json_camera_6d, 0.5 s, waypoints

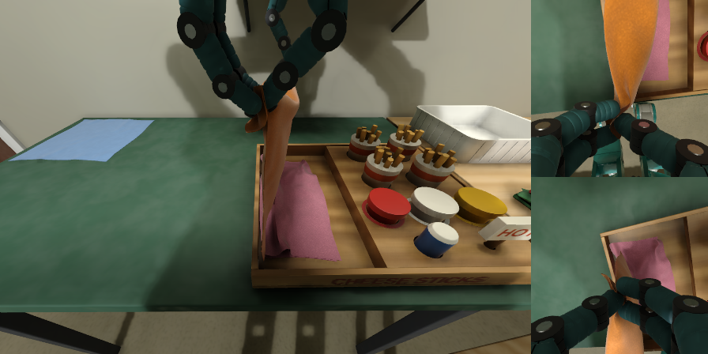R 43 -192 293, -17 73 66, 97 24 -2, 0, tips 0 -5 143, 12 6 146, -12 6 145. L -2 -66 145, 0 76 65, 99 11 -13, 0, tips 0 4 142, 12 -8 145, -12 -7 144. Base. Head 0 40. Camera 273, 0 -76 -64
{"right": {"position": [0.043, -0.192, 0.293], "rotation": [0.177, -0.638, 0.749, 0.969, 0.245, -0.021], "gripper": 0.000, "thumb": [0.000, -0.005, 0.143], "index": [0.012, 0.006, 0.146], "middle": [-0.012, 0.006, 0.145]}, "left": {"position": [-0.002, -0.066, 0.145], "rotation": [0.172, -0.637, 0.752, 0.985, 0.113, -0.129], "gripper": 0.000, "thumb": [0.000, 0.004, 0.142], "index": [0.012, -0.008, 0.145], "middle": [-0.012, -0.007, 0.144]}, "base": [0.000, 0.000, 0.000], "head": [0.001, 0.700]}

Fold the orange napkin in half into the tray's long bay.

{"right": {"position": [0.043, -0.191, 0.293], "rotation": [0.177, -0.638, 0.750, 0.969, 0.245, -0.021], "gripper": 0.000, "thumb": [0.000, 0.007, 0.137], "index": [0.012, -0.004, 0.141], "middle": [-0.012, -0.005, 0.140]}, "left": {"position": [-0.002, -0.066, 0.145], "rotation": [0.171, -0.637, 0.752, 0.985, 0.113, -0.129], "gripper": 0.000, "thumb": [0.000, -0.005, 0.137], "index": [0.012, 0.002, 0.141], "middle": [-0.012, 0.001, 0.141]}, "base": [0.000, 0.000, 0.000], "head": [-0.001, 0.700]}
